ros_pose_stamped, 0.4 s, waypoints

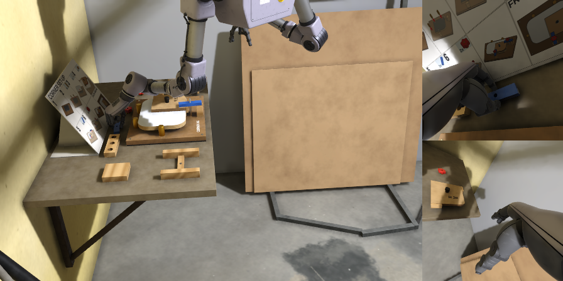R 384 -324 206, 0 -1 -100, 100 8 0, 96, tips 15 -12 123, 26 105 124, 5 106 126, -11 40 66, -27 38 59. L 446 390 -9, 0 1 -100, -39 -92 -1, 9, tips 14 -29 124, 22 -62 126, 5 -43 72, -11 -40 64, -27 -37 58. Base. Camera -1116 1206 876, 66 -57 -50, -67 -74 -5
right_pose: {position: {x: 0.3843, y: -0.3241, z: 0.2065}, orientation: {x: 0.677, y: 0.736, z: -0.002, w: 0.004}}
right_gripper: {position: 0.0960}
right_thumb: {thumb_x: 0.0149, thumb_y: -0.0120, thumb_z: 0.1230}
right_index: {index_x: 0.0259, index_y: 0.1053, index_z: 0.1244}
right_middle: {middle_x: 0.0050, middle_y: 0.1059, middle_z: 0.1256}
right_ring: {ring_x: -0.0113, ring_y: 0.0400, ring_z: 0.0657}
right_little: {little_x: -0.0271, little_y: 0.0378, little_z: 0.0594}
left_pose: {position: {x: 0.4462, y: 0.3898, z: -0.0088}, orientation: {x: -0.980, y: 0.198, z: -0.002, w: 0.003}}
left_gripper: {position: 0.0086}
left_thumb: {thumb_x: 0.0143, thumb_y: -0.0292, thumb_z: 0.1240}
left_index: {index_x: 0.0218, index_y: -0.0623, index_z: 0.1255}
left_middle: {middle_x: 0.0050, middle_y: -0.0434, middle_z: 0.0725}
left_ring: {ring_x: -0.0114, ring_y: -0.0402, ring_z: 0.0640}
left_little: {little_x: -0.0270, little_y: -0.0375, little_z: 0.0579}
base: {forward: 0.0000, left: 0.0000, turn_left: 0.000}

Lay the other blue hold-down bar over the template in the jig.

right_thumb: {thumb_x: 0.0156, thumb_y: -0.0125, thumb_z: 0.1234}
right_index: {index_x: 0.0260, index_y: 0.1050, index_z: 0.1250}
right_middle: {middle_x: 0.0050, middle_y: 0.1051, middle_z: 0.1257}
right_ring: {ring_x: -0.0114, ring_y: 0.0400, ring_z: 0.0658}
right_little: {little_x: -0.0274, little_y: 0.0377, little_z: 0.0595}
left_pose: {position: {x: 0.4461, y: 0.3899, z: -0.0038}, orientation: {x: -0.980, y: 0.198, z: -0.001, w: 0.003}}
left_gripper: {position: 0.0000}
left_thumb: {thumb_x: 0.0167, thumb_y: -0.0457, thumb_z: 0.1193}
left_index: {index_x: 0.0209, index_y: -0.0459, index_z: 0.1198}
left_middle: {middle_x: 0.0050, middle_y: -0.0433, middle_z: 0.0685}
left_ring: {ring_x: -0.0114, ring_y: -0.0402, ring_z: 0.0600}
left_little: {little_x: -0.0271, little_y: -0.0375, little_z: 0.0543}
base: {forward: -0.0001, left: -0.0001, turn_left: 0.000}
